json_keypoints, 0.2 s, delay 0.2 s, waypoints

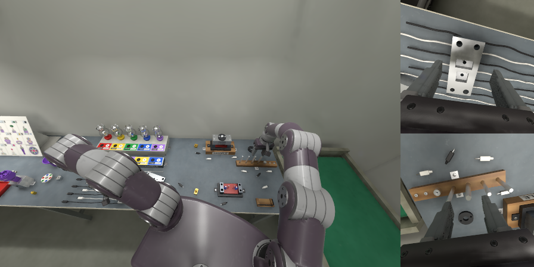R 575 -125 150, 0 0 -100, -36 93 0, 50. L 62 550 60, 0 0 -100, -42 91 0, 84. Base. Camera 13 33 869, 60 26 -76, 39 -92 0
{"right": {"points": [575.0, -125.1, 269.9, 587.9, -157.5, 149.8, 562.6, -91.8, 150.0]}, "left": {"points": [61.7, 549.9, 180.3, 39.9, 597.4, 60.4, 83.8, 503.4, 60.1]}, "base": [0.0, 0.0, 0.000]}

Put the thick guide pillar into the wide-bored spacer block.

{"right": {"points": [575.6, -122.8, 257.9, 583.4, -142.1, 137.9, 568.2, -102.6, 138.0]}, "left": {"points": [61.9, 549.4, 180.5, 40.1, 596.8, 60.7, 84.1, 502.8, 60.4]}, "base": [0.0, -0.1, 0.000]}
